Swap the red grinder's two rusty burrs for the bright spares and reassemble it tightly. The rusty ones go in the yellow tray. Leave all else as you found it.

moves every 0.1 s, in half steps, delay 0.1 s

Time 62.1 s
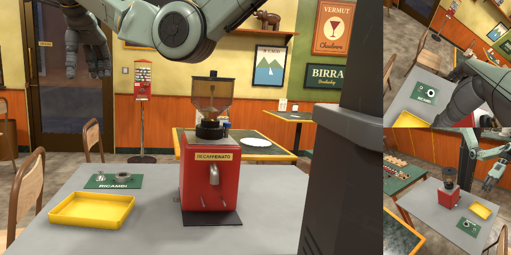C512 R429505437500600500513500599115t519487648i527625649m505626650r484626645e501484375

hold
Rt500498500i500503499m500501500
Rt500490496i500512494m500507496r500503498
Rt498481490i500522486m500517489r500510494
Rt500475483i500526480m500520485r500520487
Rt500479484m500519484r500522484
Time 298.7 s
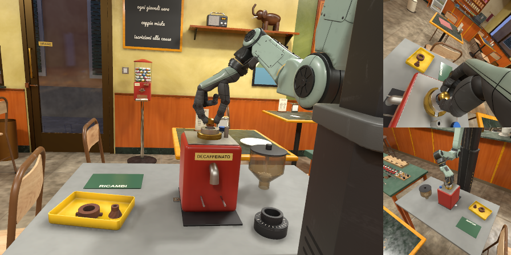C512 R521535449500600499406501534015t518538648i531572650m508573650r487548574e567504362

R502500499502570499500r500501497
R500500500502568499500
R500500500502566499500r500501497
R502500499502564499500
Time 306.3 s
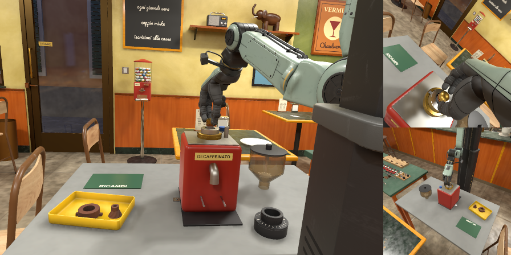C512 R521535449500600500457500590030t520531648i530581650m508581650r486548578e568505349

R500502500500434500500
R500500500500432500500
R502500499498432501500
R503500501498426501500
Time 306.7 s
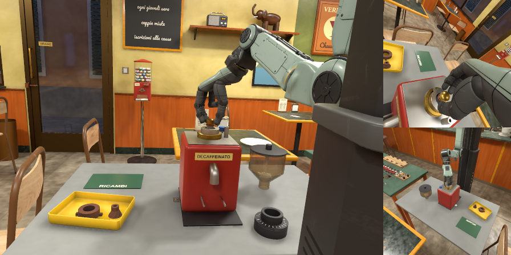C512 R521535449501600501419500558030t520531648i530581650m508581650r486548580e567504357

R501500502498420501500t500499501i500499500m501499500
R500500500498414501500t500503501i500495500m501496500
R500500500497408499500t500507500i500492500m500492500
R500498500499428498500t500510500i500489500m500490500
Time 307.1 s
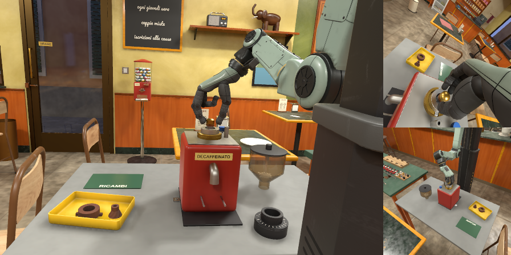C512 R521535449500600501400500500027t520532649i530578650m509578650r486548580e565500375

R500498500498464501500t500506500i500494500m500494500
Rt500501499i500498499m500499499
Rt500506498i499497498m500498498r500500499
Rt501512496i499494497m499495497r500500496
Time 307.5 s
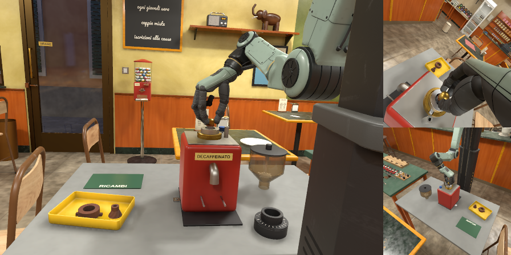C512 R521535449499600500403499475018t520536649i531573651m508574650r486548580e564499380

R500500500499522498500t501514496i499493498m499493497
R500500500499562498500i499493498r500500496
R499500498502586499500t501513496i499492498r500500497
R499498498502588499500r500500497
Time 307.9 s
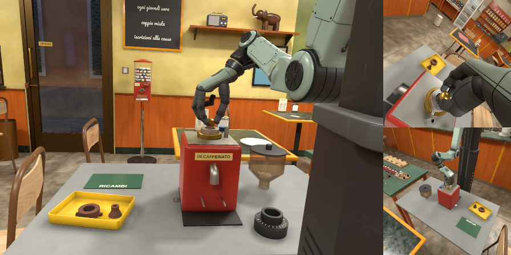C512 R521535450500600499400500505015t520538648i531573650m508573650r486548575e566502369

R500500500500584500500r500501497
R500500500501576502500m500493497r500501497
R500498500502570499500
R500498500502566499500r500501497
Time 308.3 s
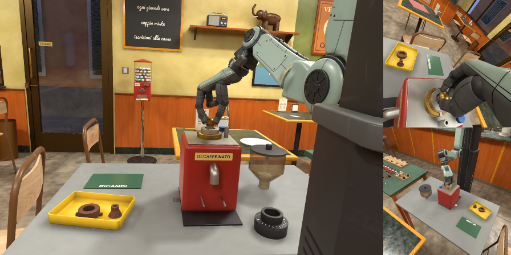C512 R521535449500600499421500562015t519538648i531572650m508573650r486549571e568505354

R502500499502564499500
R502498499502562499500
R500498500502562499500t502513497r500501498
R501500502500562500500
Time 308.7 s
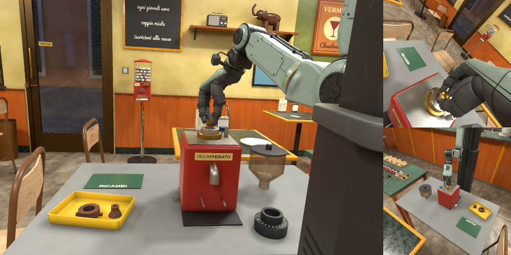C512 R521535449500600500460500591015t519538648i531572650m508573650r486550569e569505348

R502498499500562500500
R502500499499562498500
R501500502499566498500
R502498499500570500500
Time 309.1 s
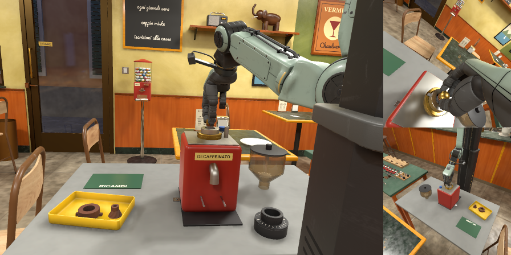C512 R521535449500600500506500600015t520538649i531572650m508573649r486551567e566505350

R502500499500572500500
R503500501499576498500
R503498501499582498500
R500498500500566500500t501507498i499496499m500497499
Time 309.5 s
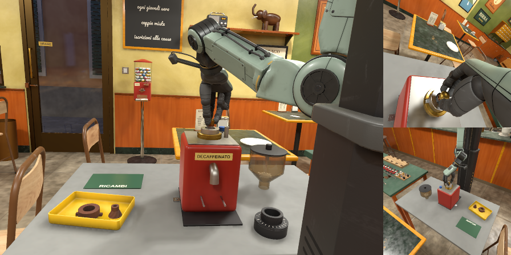C512 R521535449500600500553500585015t520538649i531572650m508572649r486551567e560504357

R503500501498532501500t500501500i500501500m500501500
R503500501497506499500t500499500
Rm500501500
R500500500500478500500t500500499i500501500m500501500
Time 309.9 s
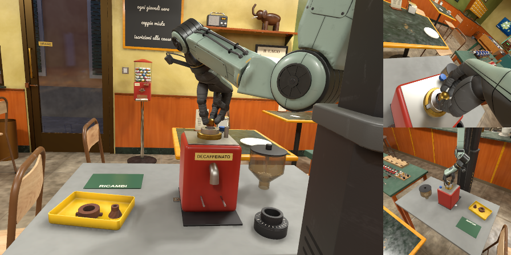C512 R521535449500600500576500566019t520535649i531573650m508573649r486551567e554502363

R500502500500444500500i500502500m500502500
R502500499500422500500t500496500i500505500m500505500r500500501
R504498499501420502500t500494500i500507500m500507500r500498506
R502498499501426502500m500505500r500497507
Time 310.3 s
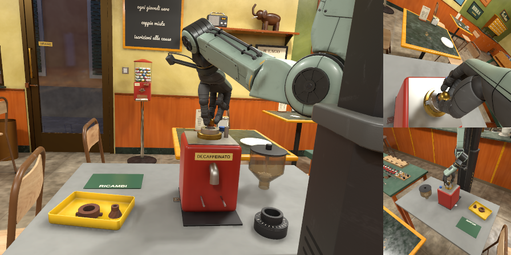C512 R521535450501600499541500591024t520533649i531576650m508577649r486551568e563504354

R500500500501430502500t500499500i499503500r500498508
R498502501501434502500r500500506
R500500500503436501500r500500505
R500498500503438501500
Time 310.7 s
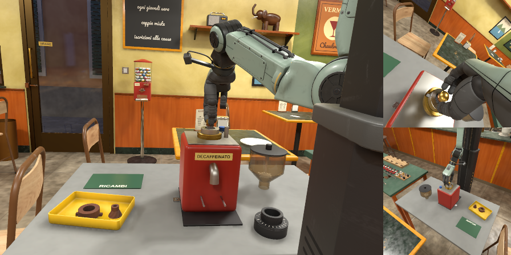C512 R521535450500600499497501600031t520531649i531581650m508580649r486548576e568505349

R502500499501438502500
R502500499500438500500
R500500500500438500500
R498500501498434501500
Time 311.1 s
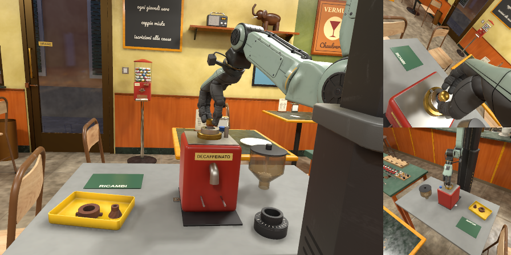C512 R521535449501600500446500584030t520531649i530581650m508580649r486548579e568505350

R501500502498432501500
R503500501500430500500
R500500500500424500500
R500500500498420501500t499501500i500498500
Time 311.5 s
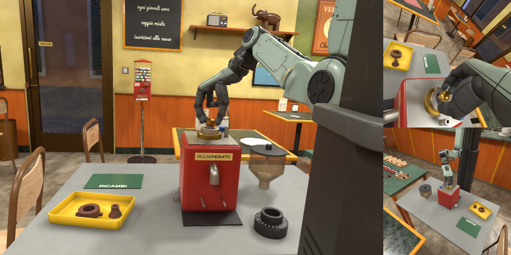C512 R521535449500600501411500545030t520531649i530581650m508580649r486548579e567504362

R500500500498414501500t499504500i500495500m500497501
R500500500497408499500t500508500i500491500m500493500
R501500502497430499500t500510500i500494500m500490500
R501498502498470501500t500507500i500493500m500494500
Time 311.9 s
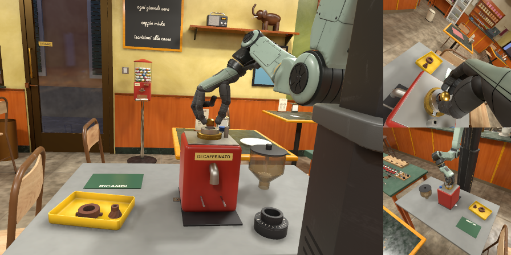C512 R521535450500600501402500482020t520536649i531575650m508576650r486548579e564499379

Rt500501500i500497499m501500500
R501500497499500498500t500506498i499495498m500499498
Rt501511496i499493497m500495497r500500497
Rt501515495i499492497m499493497r500500496
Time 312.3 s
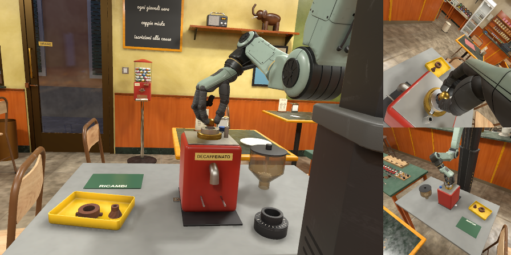C512 R521535449500600500403500475017t519538649i531573650m508574650r486548579e564499380

R500500500500526500500
R500500500500564500500i498492498r500500496
R499500498500586500500i498492498m500494498
R499498498502588499500t502514496r500501497
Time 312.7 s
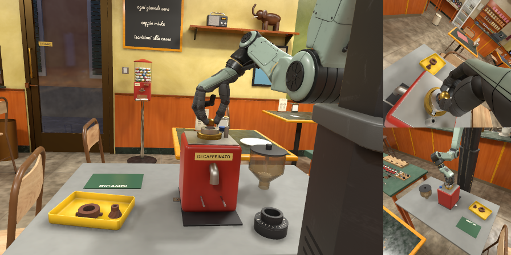C512 R521535449500600499400500507015t519539648i531573650m507573649r486548574e566502369

R500500500502582499500r500501497
R501500502502574499500
R500500500502570499500r500501497
R500500500503568501500
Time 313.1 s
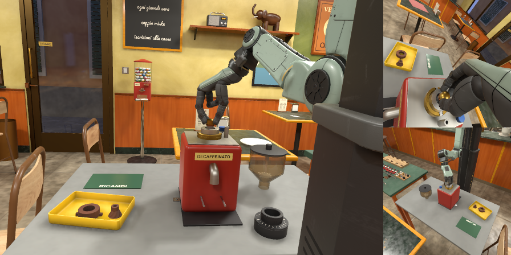C512 R521535449500600499422501562015t520538649i531573650m508573650r486549571e568505354

R500500500503564501500
R501500502500562500500r500501498
R501500502500562500500
R501500502500562500500
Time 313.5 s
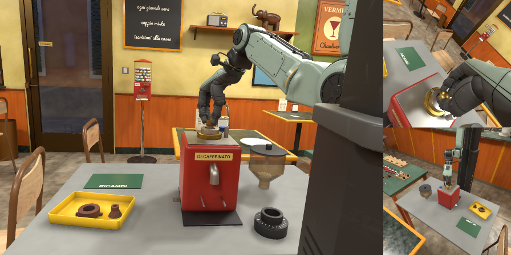C512 R521535449500600500461500592015t520538649i531572650m508573650r486550568e569505348

R503500501499562498500
R503500501499562498500
R501500502500566500500
R503500501500570500500
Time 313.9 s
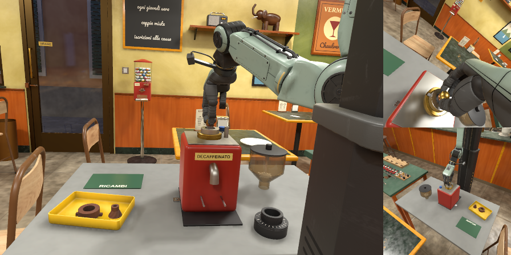C512 R521535449500600500508500600015t520538649i531572650m508573650r486551568e566505350

R503500501499572498500
R503500501499578498500
R503500501497584499500t501514496r500501500
R503498501497564499500t500507498i499496499m500498499
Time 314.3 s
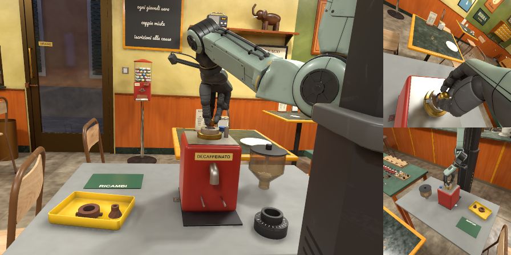C512 R521535449499600501561500580015t520538649i531572650m508572649r486551568e557503360

Rt500501500i500501500m500501500r500499500
Rt501500500r500499500
R502500499t501500500i500502500m500501500
R502502499498476501500t501500500m500501500
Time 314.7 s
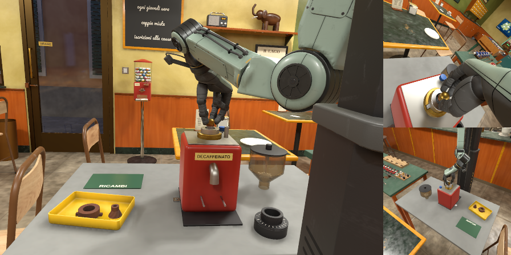C512 R521535450500600500575500566019t520535649i531573650m508574650r486550568e554502363

R500502500500442500500t500499500i500502500m500502500
R502502499500422500500t500496499i500506500m500505500r500500501
R504500499500422500500t499494499i500507500m500506500r500499506
R504500499501424502500r500498509
